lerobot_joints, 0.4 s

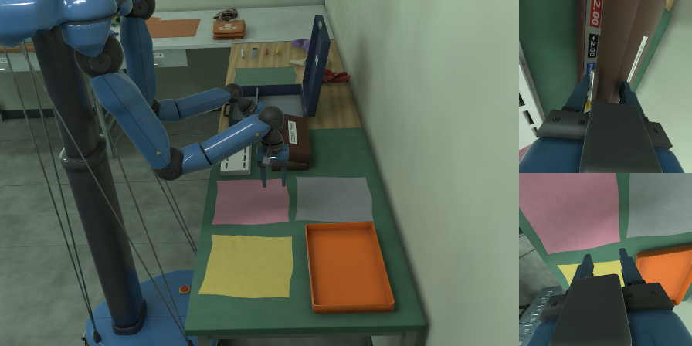R joints -18 13 98 0 -111 -72, 488 -79 142, 0 1 -100, 100 1 0, 50. L joints 23 -11 106 17 -58 62, 489 330 87, 65 0 -76, 76 0 65, 57. Torso joints 805. Base. Camera 505 -1400 1070, -4 83 -56, 100 1 -5
{"right_j1.pos": -18.4, "right_j2.pos": 13.4, "right_j3.pos": 97.8, "right_j4.pos": 0.2, "right_j5.pos": -110.9, "right_j6.pos": -72.0, "right_grip.pos": 53, "left_j1.pos": 23.3, "left_j2.pos": -10.8, "left_j3.pos": 105.8, "left_j4.pos": 17.4, "left_j5.pos": -58.0, "left_j6.pos": 62.4, "left_grip.pos": 60, "t1.pos": 805.2, "forward.pos": 0.0, "left.pos": 0.0, "turn_left.pos": 0.0}

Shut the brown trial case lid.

{"right_j1.pos": -18.4, "right_j2.pos": 13.4, "right_j3.pos": 97.7, "right_j4.pos": 0.2, "right_j5.pos": -110.9, "right_j6.pos": -72.0, "right_grip.pos": 53, "left_j1.pos": 25.7, "left_j2.pos": -14.2, "left_j3.pos": 102.0, "left_j4.pos": 26.0, "left_j5.pos": -46.1, "left_j6.pos": 53.2, "left_grip.pos": 60, "t1.pos": 805.2, "forward.pos": 0.0, "left.pos": 0.2, "turn_left.pos": 0.0}
